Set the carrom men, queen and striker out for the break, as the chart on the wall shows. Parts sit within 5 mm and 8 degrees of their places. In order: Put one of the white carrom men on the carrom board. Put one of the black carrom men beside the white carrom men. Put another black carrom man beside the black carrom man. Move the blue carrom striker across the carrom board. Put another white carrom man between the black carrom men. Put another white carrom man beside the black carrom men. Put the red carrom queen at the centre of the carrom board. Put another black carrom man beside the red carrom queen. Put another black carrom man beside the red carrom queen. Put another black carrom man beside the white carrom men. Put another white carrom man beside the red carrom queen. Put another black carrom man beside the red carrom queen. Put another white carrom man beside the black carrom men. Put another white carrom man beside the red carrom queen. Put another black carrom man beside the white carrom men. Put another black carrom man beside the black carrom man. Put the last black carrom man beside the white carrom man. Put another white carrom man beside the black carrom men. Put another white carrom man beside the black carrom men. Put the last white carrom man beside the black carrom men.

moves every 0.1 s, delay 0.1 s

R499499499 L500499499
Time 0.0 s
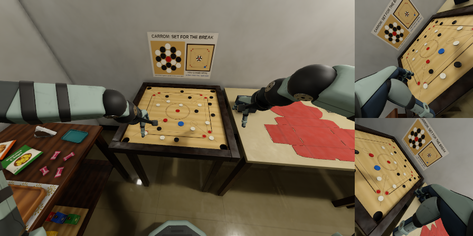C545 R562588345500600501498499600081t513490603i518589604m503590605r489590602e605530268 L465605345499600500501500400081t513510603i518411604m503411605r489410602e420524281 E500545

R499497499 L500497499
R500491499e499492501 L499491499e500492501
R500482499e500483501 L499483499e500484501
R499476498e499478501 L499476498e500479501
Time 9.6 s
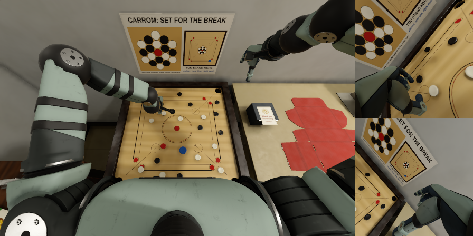C562 R563583349500600501499499600060t513489603i513587604m505537563r492533556e605525271 L478656350499600501500501400018t513483590i514440590m506463561r492466555e440553311 E500562

L504523498r500500501
L503517498
L502511499
L501505499
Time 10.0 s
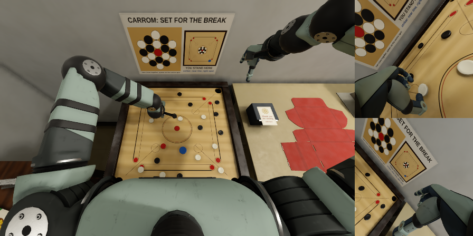C562 R563583349500600501499499600060t513489603i513587604m505537563r492533556e605525271 L480664349499600501500501400021t514483591i514438591m505463562r492466556e443559313 E500562

hold
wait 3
L498499499
hold
hold
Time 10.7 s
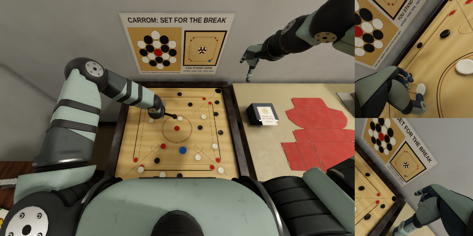C562 R563583349499600501499499600060t513489603i513587604m505537563r492533556e605525271 L479665349499600501500501400021t514483591i514438591m505463562r492466556e443560313 E500562

hold
L498505500
L498511500
L498511500
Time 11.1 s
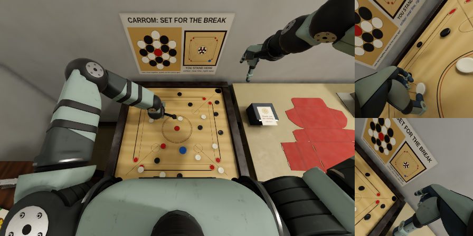C562 R563583349500600501499499600060t513489603i513587604m505537563r492533556e605525271 L479667350499600501500501400021t514483591i514438591m505463562r492466556e443561313 E500562

L499508500
L499508499
L499508498
L499505499
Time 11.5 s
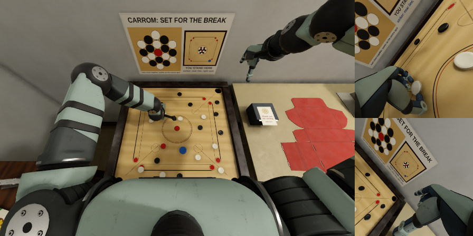C562 R563583349500600501499499600060t513489603i513587604m505537563r492533556e605525271 L479671350499600501500501400021t514483590i514438591m505463562r492466556e443565314 E500562

hold
Li500500501
hold
R498500500t500501501i500498501 Lt500498500i500501501
R494507501501498500500t500505501i500495501 L500502499t500495500i500504501
